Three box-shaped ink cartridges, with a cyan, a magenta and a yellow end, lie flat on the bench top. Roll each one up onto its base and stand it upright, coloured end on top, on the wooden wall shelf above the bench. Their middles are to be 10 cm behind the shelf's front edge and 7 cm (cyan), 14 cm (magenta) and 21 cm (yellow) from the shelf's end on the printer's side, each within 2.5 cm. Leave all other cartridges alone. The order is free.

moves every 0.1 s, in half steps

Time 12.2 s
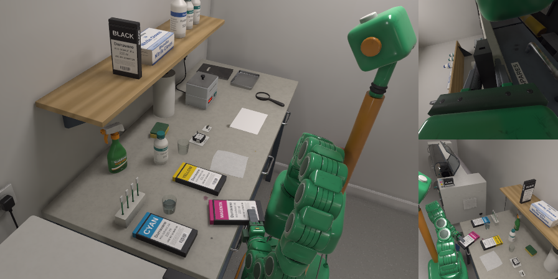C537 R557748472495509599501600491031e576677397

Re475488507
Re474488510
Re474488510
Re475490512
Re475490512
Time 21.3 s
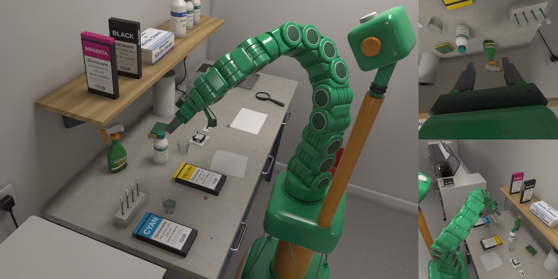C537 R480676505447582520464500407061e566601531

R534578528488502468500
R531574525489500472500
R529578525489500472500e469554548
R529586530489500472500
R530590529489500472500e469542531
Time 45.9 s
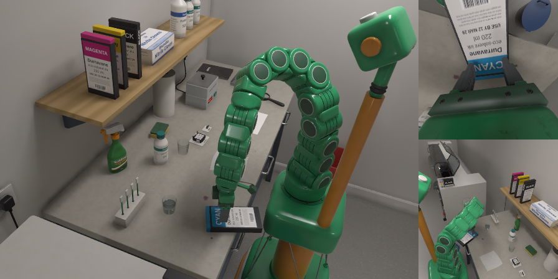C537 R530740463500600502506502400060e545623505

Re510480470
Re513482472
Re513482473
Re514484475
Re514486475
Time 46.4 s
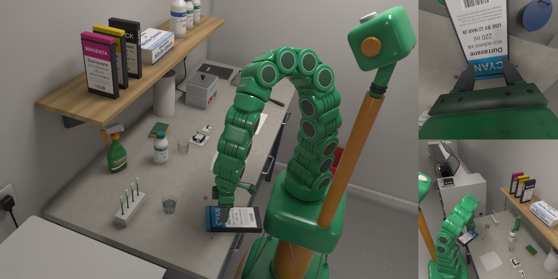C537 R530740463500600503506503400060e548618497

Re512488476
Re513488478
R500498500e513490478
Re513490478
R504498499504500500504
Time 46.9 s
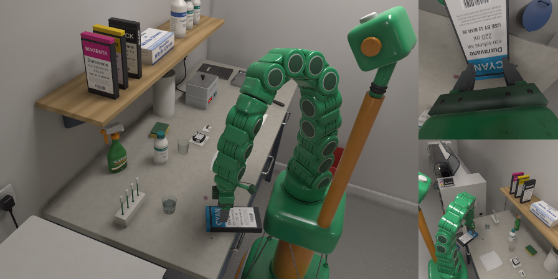C537 R530740463500600503506503400060e551616490

R514492491518500502500
R523488483530500501500
R527488481535500502500
R529492480536500503500
R532494483537500501500
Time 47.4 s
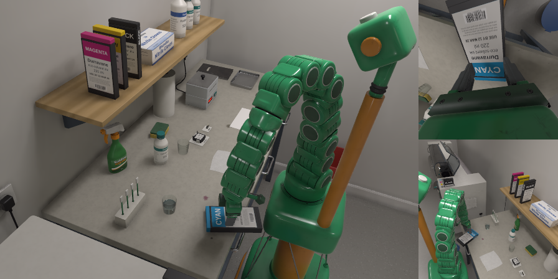C537 R536737459498596529505529404064e559615466

R529492480537500501500
R527490481535500502500
R529490480535500502500
R529492480537500501500
R529492480535500502500
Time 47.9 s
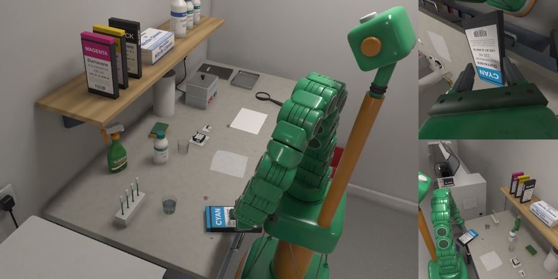C537 R543735455497583556505556417064e568622438

R527492481535500502500
R526494484537502501500
R525496482535502502500
R524502484535500502500
R523506487537500501500
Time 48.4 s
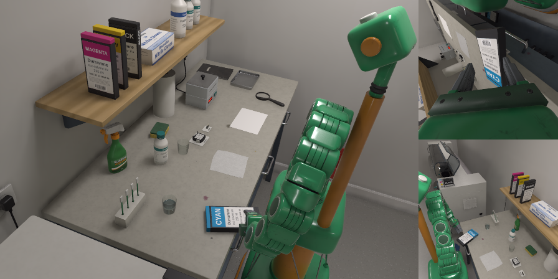C537 R551733449496557582503582443064e576635415

R518512487537500501500
R515518490535500502500
R513526495535500502500
R505538496535500502500
R502544499534502500500
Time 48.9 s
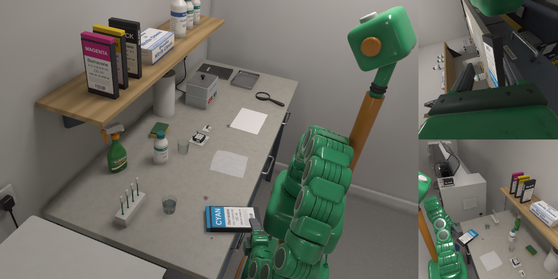C537 R554738447495529595501596471064e578660396

R501540502528502500500
R501530504520500501500
R501516502
hold
R499500498500500500500
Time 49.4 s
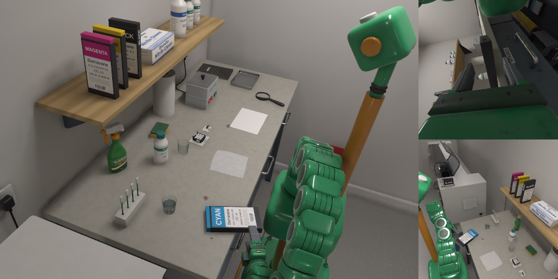C537 R555746447496511599501599490064e576675389

hold
R498500505
R500502522
R500504534
R498504539
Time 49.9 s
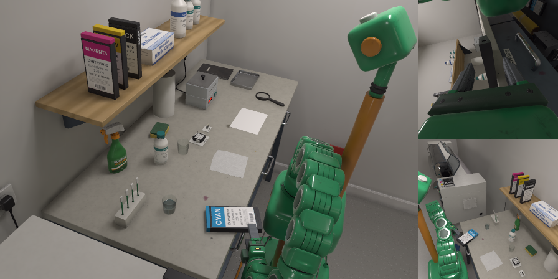C537 R554747451496510599501599490064e576676391

R499504543
R500504545e489500517
R499506541
R500504532
R500502523
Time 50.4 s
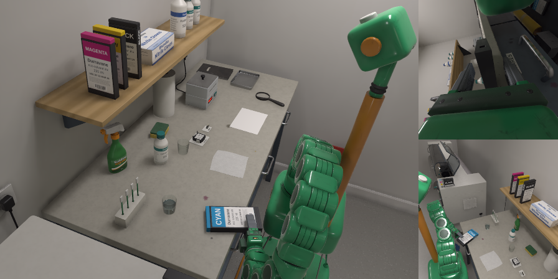C537 R554748462496510599501599490064e573676395

R501502513
hold
R500500500498500501460
R499500498500500500460
R499500498500500500460
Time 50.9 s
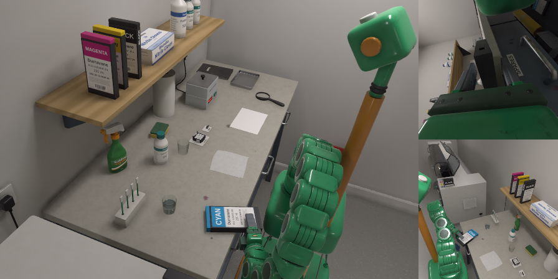C537 R554748463495510599501599490048e573676395

R500500500500500500460
R501500502500500500466
hold
hold
hold
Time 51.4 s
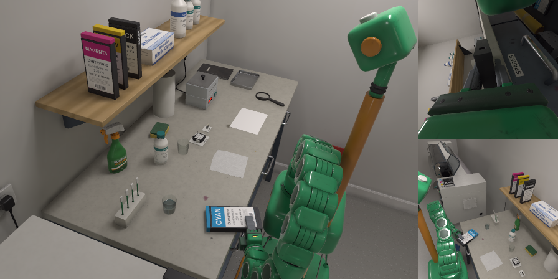C537 R554748463495509599500600491031e573677395

hold
hold
Re515498501
Re523500500
Re522500502
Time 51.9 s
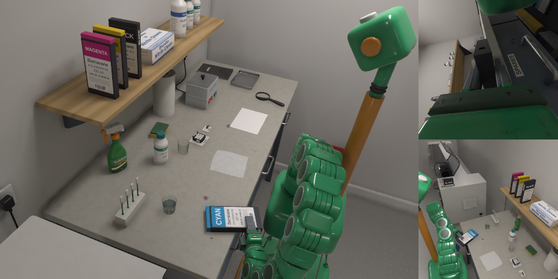C537 R554748463495509600500600491031e576678394

Re520500503
Re520500503
Re519500504
R500502500e519500505
R500482500e523480509
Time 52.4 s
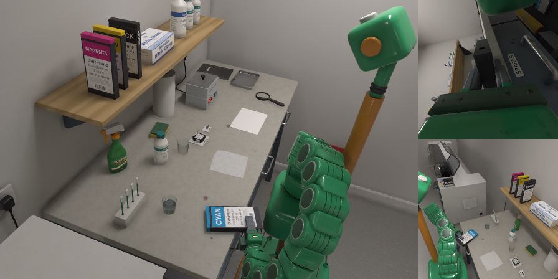C537 R554748463496509600500600491031e581680395

R498452501
R485424499495498504500
R466406496495494510500
R451406495495492515500
R440410495492490518500
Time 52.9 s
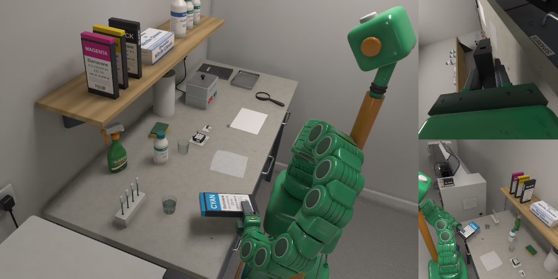C537 R546726463490516598494598483029e587661402

R434414495492490518500e501430532
R431414494493488520500e483420534
R430416495491488521500e474418538
R431414494491488521500e473418542
R431414494491488521500e482428541
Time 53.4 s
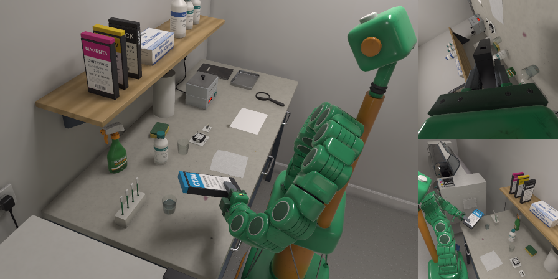C537 R527703461477524594479594471029e582638413

R430416495491488521500e490438540
R430414497491488521500e495446538
R430414497491488521500
R428416496489488521500e499454537
R426414496488488524500e497454537
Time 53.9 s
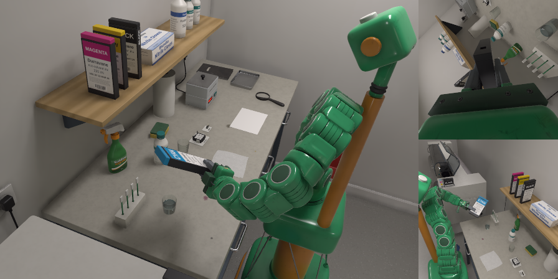C537 R509683460464528589468586460029e580622424

R426416498486486525500e501460536
R425418501486484525500e505466535
R426418503487484527500e502468533
R424416503485484529500e496466540
R425420505484484530500e494468541
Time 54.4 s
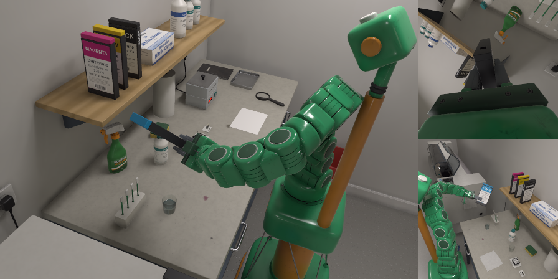C537 R487658461444530577455568442029e580611435

R426424509484482530500e495470543
R428430508484482530500e496476540
R431436511482482531500e498482535
R437442515482482531500e499484537
R443448518482482531500e501488536
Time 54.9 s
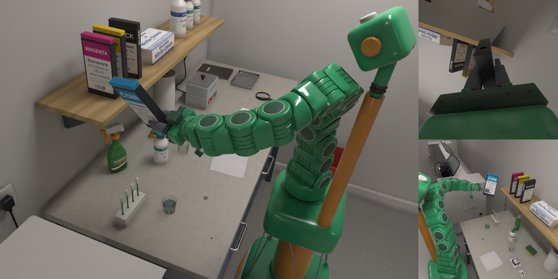C537 R469640464426524563451544425029e578603446

R446456521482482531500e498492535
R449464524482484531500e496496534
R452468525484484530500e493500533
R454468526482482531500e493500533
R457470527482482531500e492504529
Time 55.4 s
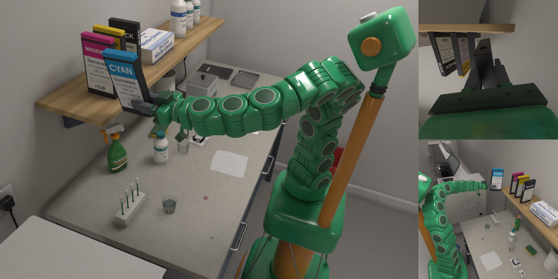C537 R455630471412511547455517412029e576602455

R459474527483482528500e490510519
R463480521485486523500e488512513
R470484518487490518500e485508512
R482490509492492512500e490504508
hold
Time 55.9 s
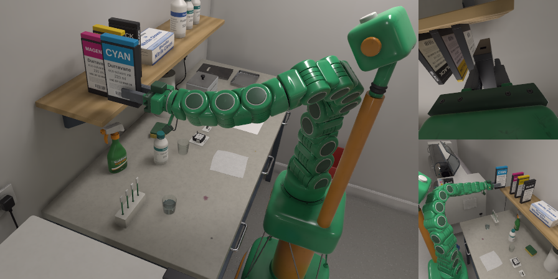C537 R448626476407500536464500407029e574603460

R498498501
hold
hold
R485502506
R463506514
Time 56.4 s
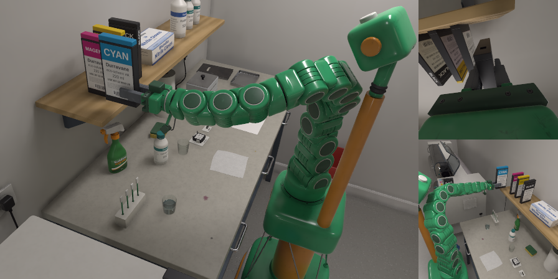C537 R445626477407501537463500407029e572604460

R443510524501500502500
R429510527
R426510530e426514520
R427512532e428514523
R430512529e432520518
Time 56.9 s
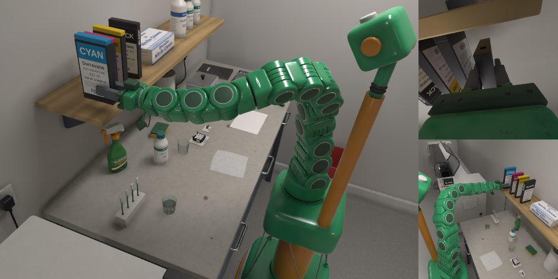C537 R426630484407501537463500407029e554607465

R438512524
R454516520
R467520515
R483520506
R494520502
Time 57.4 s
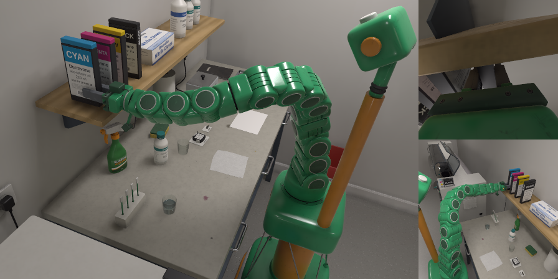C537 R416635488407500537463500407029e542613466

R500514500
R502508499500500500527
hold
R500502500
hold
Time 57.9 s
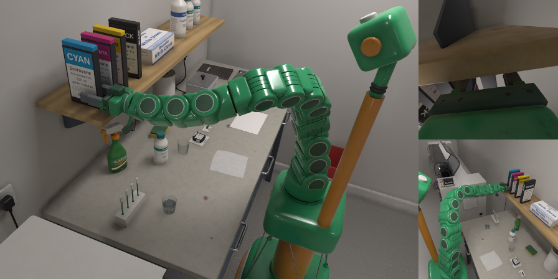C537 R416637488407500537463500407057e542614465

hold
hold
R500500500
hold
hold
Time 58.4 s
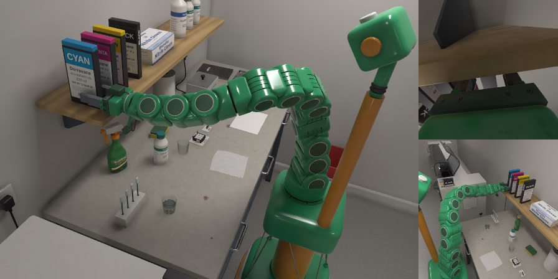C537 R416637488407500537463500407056e542614465

hold
hold
hold
hold
hold
R524496491
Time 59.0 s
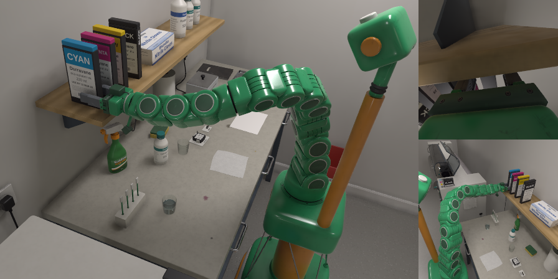C537 R416637488407500537463500407056e542614465

R550492481
R573490472e569478480
R586492467499500496500e579472483
R591488463496502489500e585454499
R590490466492502479538
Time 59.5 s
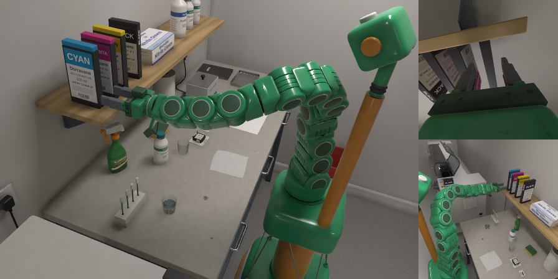C537 R436634480407503536464500407056e561608461

R574496470489502472500
R557498476488502468500
R543504484489500472500
R530506489491500478500
R515504494495502487500
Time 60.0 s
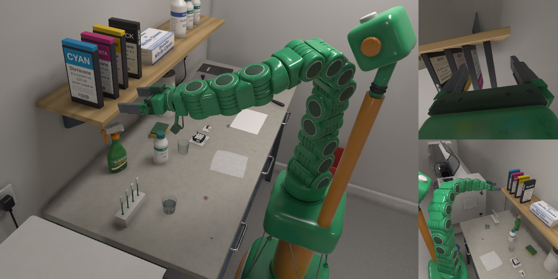C537 R451634474411529535464500407094e570593476

R506502498
hold
hold
hold
hold
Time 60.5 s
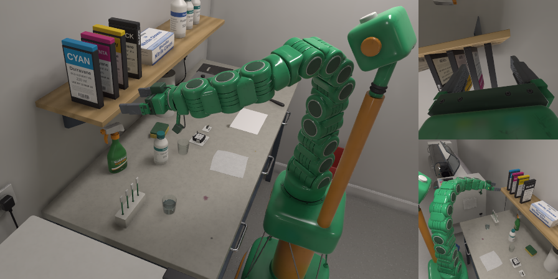C537 R451634474412531535463500407094e570593476

hold
hold
hold
hold
